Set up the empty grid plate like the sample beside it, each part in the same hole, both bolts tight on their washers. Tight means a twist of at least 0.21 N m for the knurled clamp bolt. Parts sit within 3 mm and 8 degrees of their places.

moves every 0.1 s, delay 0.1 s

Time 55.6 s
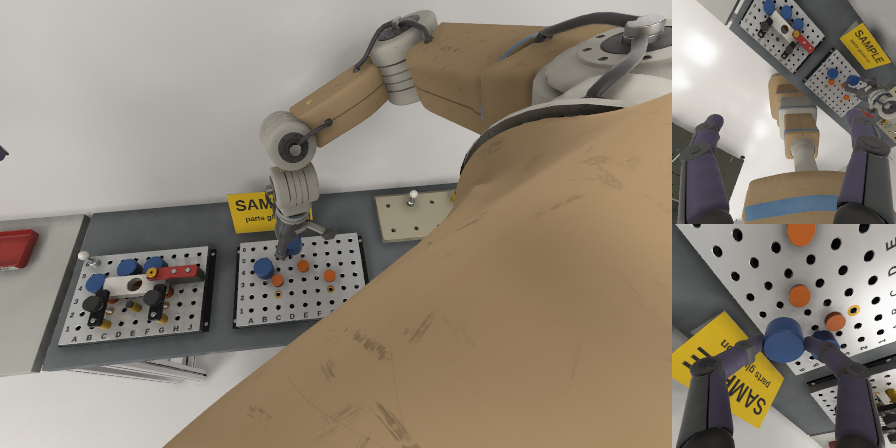C560 R471655326486599506458500409038t500472646i500527647e522562349 L411546280500600499565500576126t500575646i500426647e429475220 E451560

R496512497
R500506499
hold
hold
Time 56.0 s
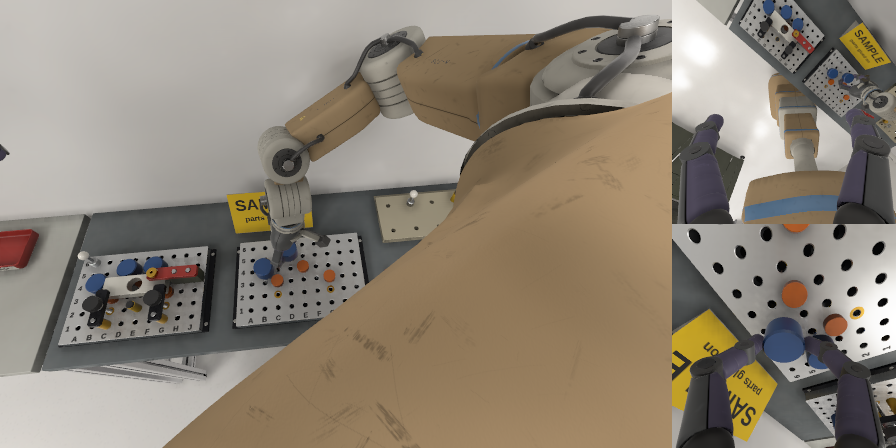C560 R468660325486599506460500408038t500472646i500527647e519565346 L411546280500600499565500576126t500575646i500426647e429475220 E451560

hold
R500499498
R501500499
R501502499
R501503499
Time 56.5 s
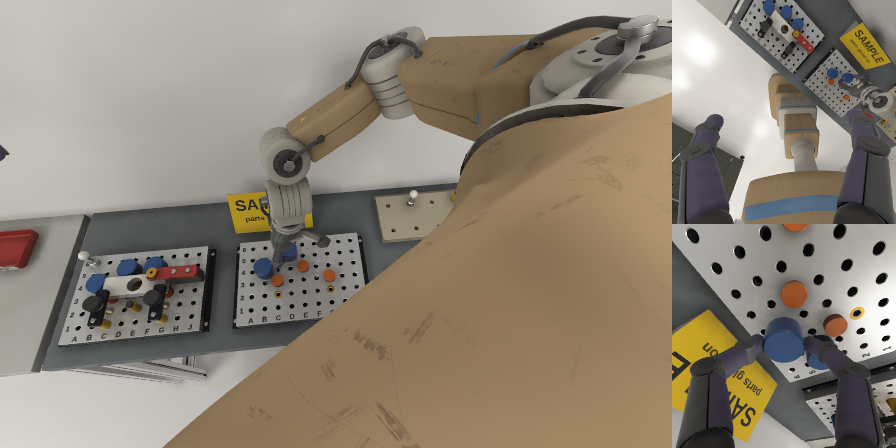C560 R468660325485599507460500408038t500472646i500527647e519565346 L411546280500600499565500576126t500575646i500426647e429475220 E451560

R501504498
R500504499
R500504499
R500504498
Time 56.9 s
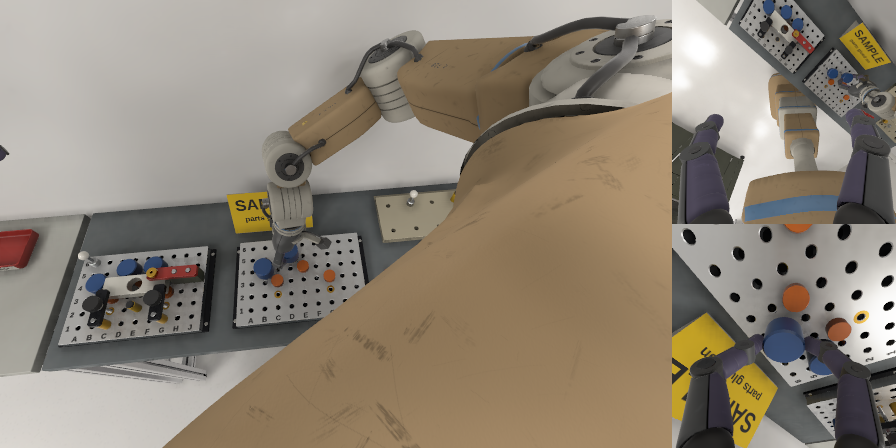C560 R469662325485599507460500409038t500472646i500527647e519566346 L411546280500600499565500576126t500575646i500426647e429475220 E451560

R501504498
R500504499
R500504499
hold
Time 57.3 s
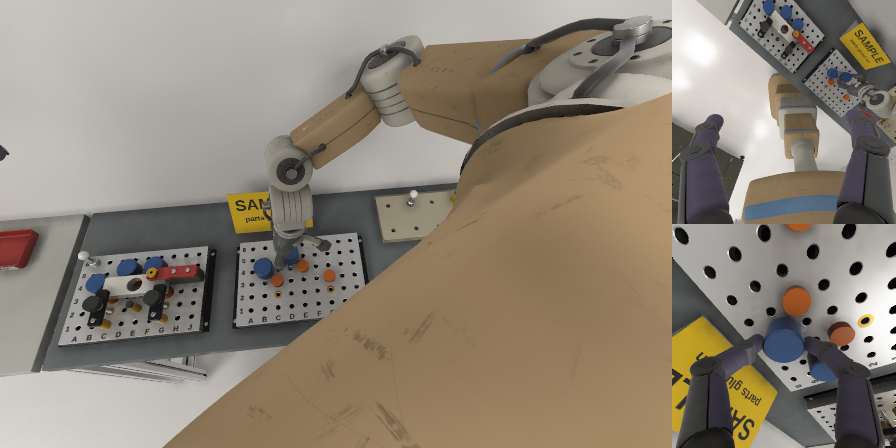C560 R469665325485599507460500409038t500472646i500527647e519568345 L411546280500600499565500576126t500575646i500426647e429475220 E451560

hold
Rt500511497i500484495
Rt500505499i500492498
Rt500499500i500501500
Rt500498500i500502500
Rt500496500i500504500
Rt500491500i500510500
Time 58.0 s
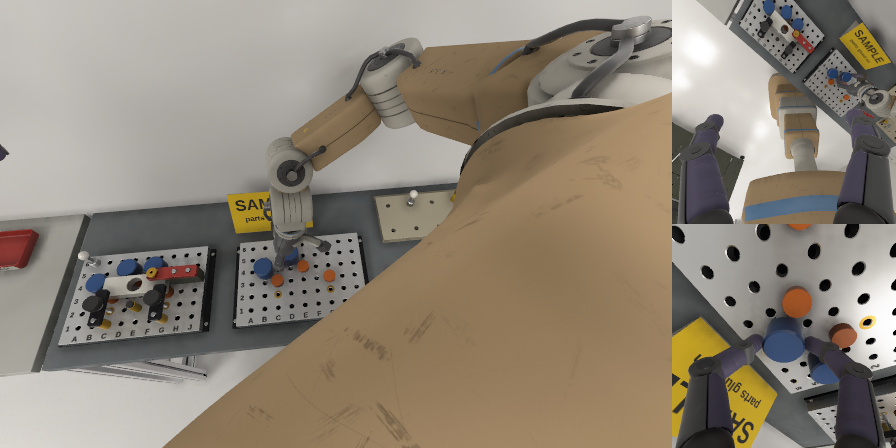C560 R469666325485599507460500408042t500470646i500529647e519568345 L411546280500600499565500576126t500575646i500426647e429475220 E451560

Ri500509500
Rt500495500i500506500
hold
R500496498
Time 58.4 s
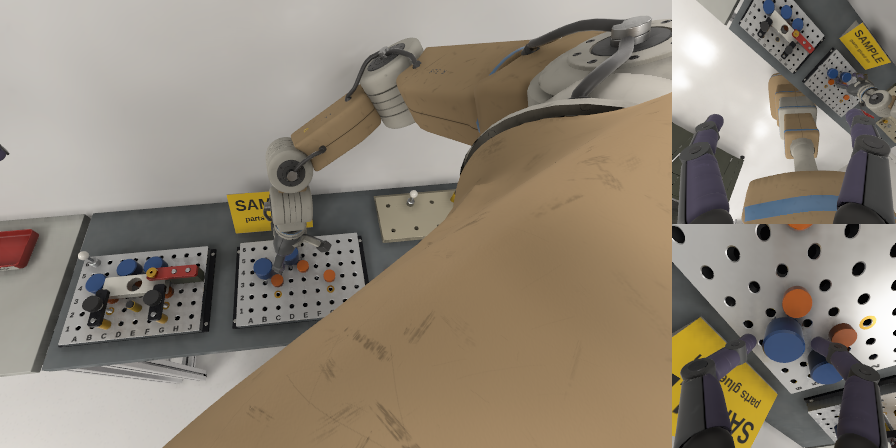C560 R469666325485599507460500409058t500462646i500537647e519568345 L411546280500600499565500576126t500575646i500426647e429475220 E451560

R500493498
R500489499
R500484499
R508478502
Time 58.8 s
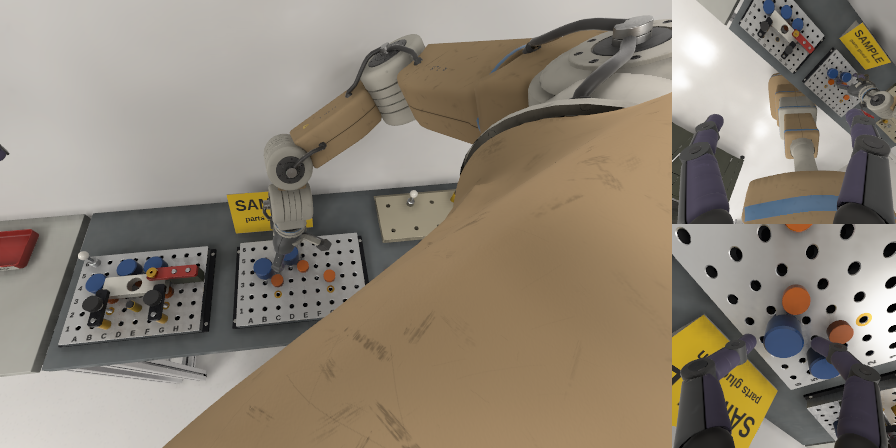C560 R469663325485599507460500408058t500462646i500537647e519567345 L411546280500600499565500576126t500575646i500426647e429475220 E451560

R522474506500501500500e517483514
R539477513500502500500
R552486517500502499500
R560493520499503499500
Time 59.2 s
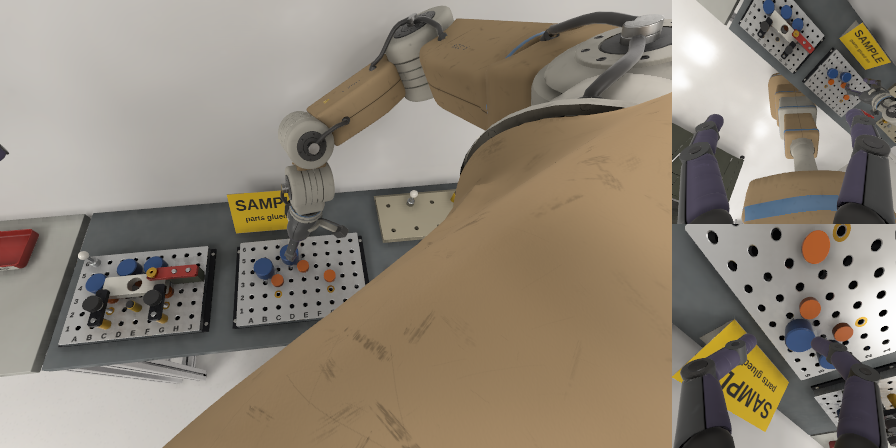C560 R479654329485599507458500409058t500462646i500537647e527561351 L411546280500600500565500576126t500575646i500426647e429475220 E451560

R562497521499503500500
R562498521500503500500
R562498521500504500500
R562498520500504500500
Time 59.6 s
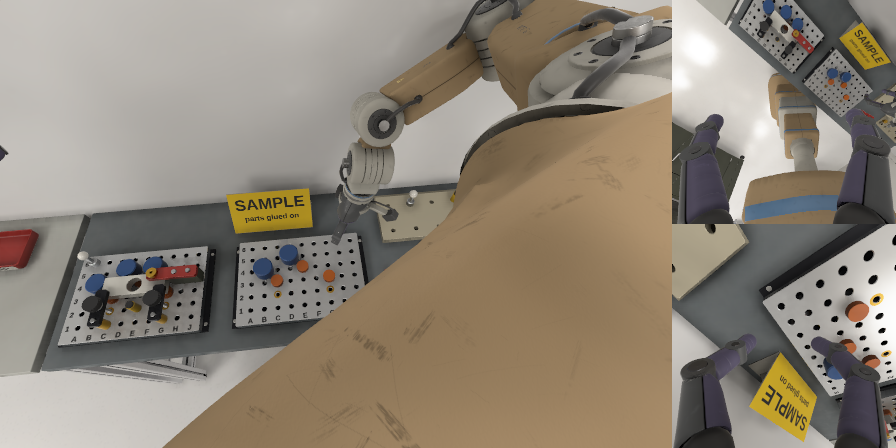C560 R504653338486599507454500411058t500462646i500537647e553555353 L411546280500600499565500576126t500575646i500426647e428475219 E451560

R563498521500504500500
R562497521500504500500
R562497521500504500500
R562497521500504500500
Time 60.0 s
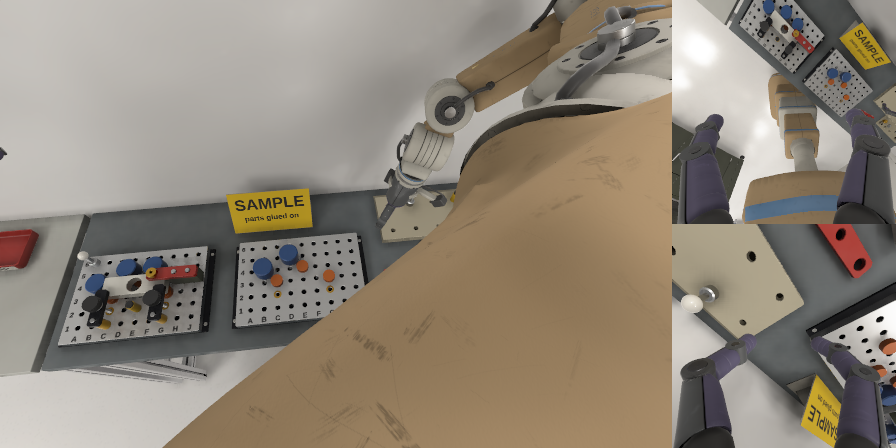C560 R529653347486599508449500414058t500462646i500537647e576545348 L410546280500600499565500576126t500575646i500426647e428475219 E451560

R562497521500504500500
R562498521500504500500
R562498521500504500500
R562497521501504500500
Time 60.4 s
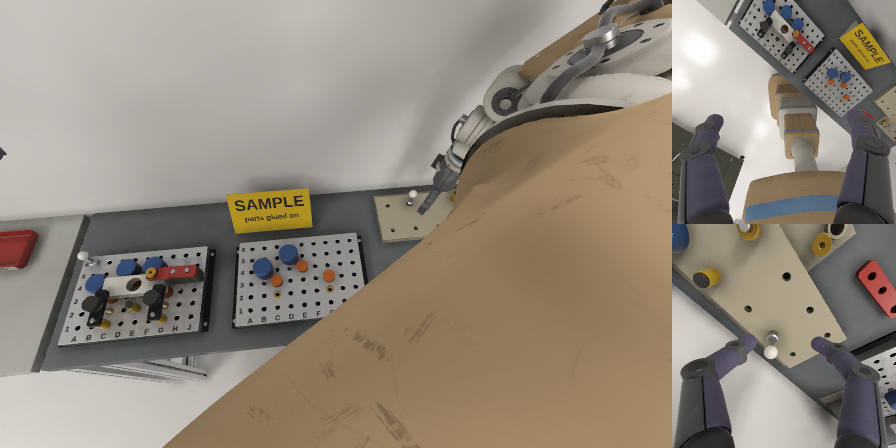C560 R554653357487599508444500417058t500462646i500537647e588535341 L410546280500600499565500576126t500575646i500426647e428475220 E451560

R563497521501504500500e511491491
R561500521501503500500e505498496
R557506520500503500500e498508502
R545512514500503500500
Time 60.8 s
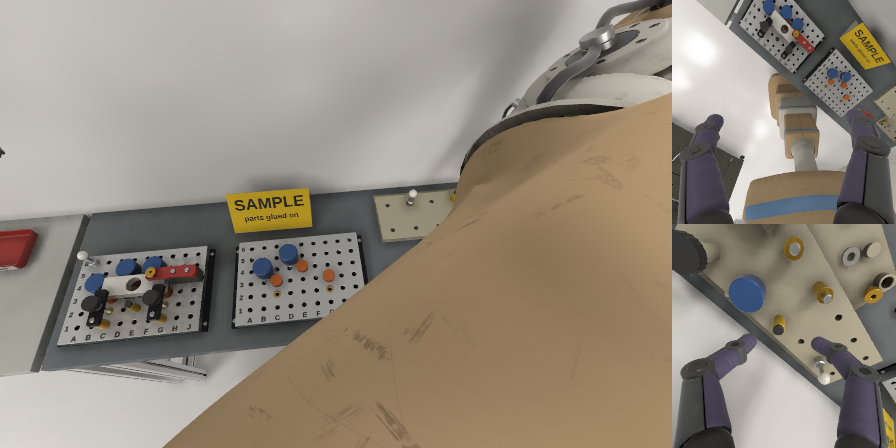C560 R579653366487599509440500420058t500462646i500537647e592530337 L410546280500600500565500576126t500575646i500426647e428475220 E451560

R527517508
R513516503501502499500
R503512500
R501506498
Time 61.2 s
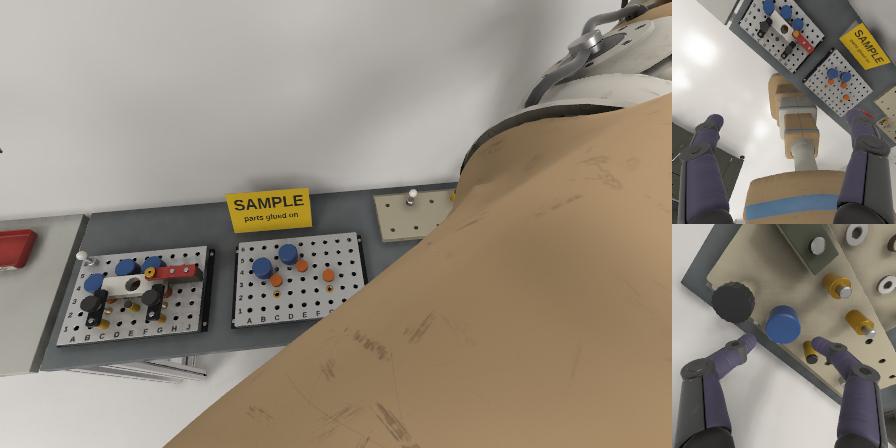C560 R589659370488599509438500422058t500462646i500537647e589537340 L410545280500600499565500576126t500575646i500426647e428475219 E451560

hold
hold
R499499499
R499503499
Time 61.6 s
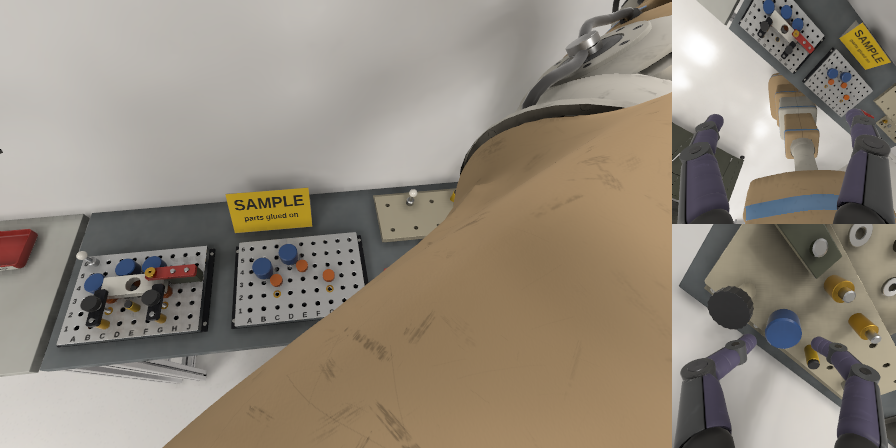C560 R590660370488599510438500422058t500462646i500537647e588538341 L410545280500600500565500576126t500575646i500426647e428475219 E451560

R499507499
R500510499
R500511499
R499509499
